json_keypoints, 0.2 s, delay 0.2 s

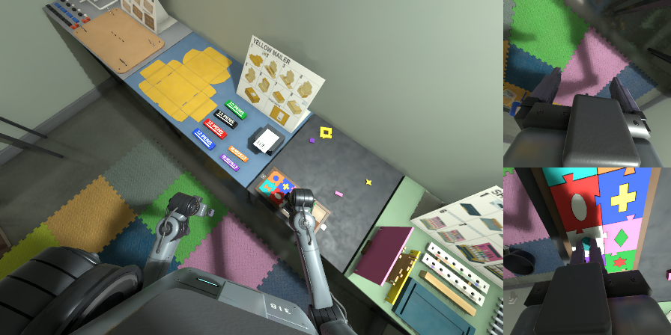R 338 -129 33, 0 0 -100, 90 -43 0, 13. L 200 250 58, 0 0 -100, 0 -100 0, 94. Base. Camera 210 15 835, 30 9 -95, 29 -96 0
{"right": {"points": [338.7, -129.1, 152.9, 323.6, -122.4, 33.0, 353.3, -136.6, 32.9]}, "left": {"points": [199.7, 250.3, 178.4, 199.6, 193.4, 58.4, 199.6, 307.4, 58.4]}, "base": [0.0, 0.0, 0.000]}

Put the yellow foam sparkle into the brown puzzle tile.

{"right": {"points": [360.4, -163.4, 167.0, 334.9, -148.7, 47.0, 385.5, -178.8, 47.0]}, "left": {"points": [199.8, 250.2, 178.5, 199.8, 193.2, 58.5, 199.7, 307.2, 58.5]}}
